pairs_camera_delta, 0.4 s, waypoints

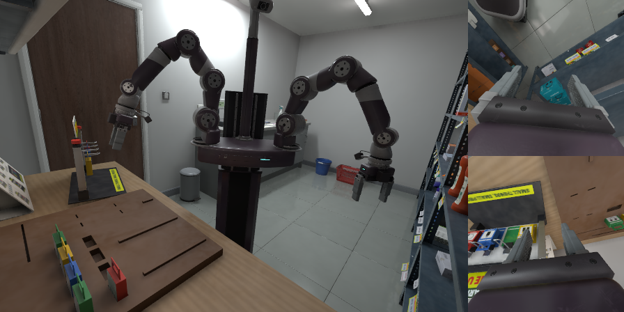R -461 -44 816, -32 94 8, 61 28 -75, 59. L 496 151 769, -7 96 28, 100 5 7, 94. Base. Camera 438, 7 -96 -28

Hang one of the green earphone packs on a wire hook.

R: position x=+94 y=+50 z=-127 rotation rx=+9.2 ry=-1.6 rz=-11.0 | L: position x=+0 y=+0 z=+0 rotation rx=+0.0 ry=+0.0 rz=+0.1 | base forward=+0 left=+0 turn_left=+0.0
